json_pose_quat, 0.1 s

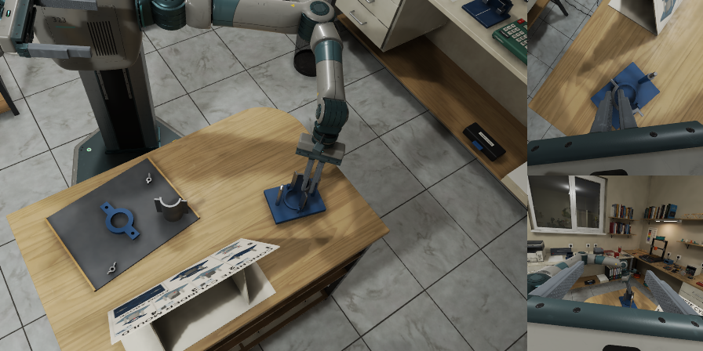R 367 71 1361, 6 100 -7, 100 -6 -6, 128. L 564 604 916, 32 -14 -94, -39 -92 1, 12. Base. Camera 1174 267 2052, -50 16 -85, 15 98 10
{"right": {"position": [0.367, 0.071, 1.361], "rotation": [0.482, -0.547, -0.487, -0.481], "gripper": 0.128}, "left": {"position": [0.564, 0.604, 0.916], "rotation": [0.040, 0.965, -0.193, 0.173], "gripper": 0.012}, "base": [0.000, 0.000, 0.000]}

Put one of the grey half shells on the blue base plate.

{"left": {"position": [0.564, 0.604, 0.910], "rotation": [0.041, 0.965, -0.193, 0.172], "gripper": 0.000}}
